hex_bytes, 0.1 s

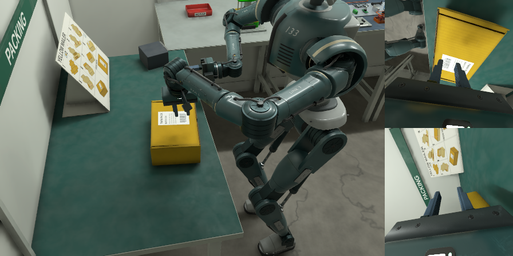R -37 810 1207, -99 9 -12, 9 100 1, 40. L -40 770 926, 5 97 25, -99 7 -8, 29. Base. Camera 1737, 0 67 74, 100 1 0

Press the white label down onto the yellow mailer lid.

800800800800800800A2F8D08197827F37FC7FBA3B800800800
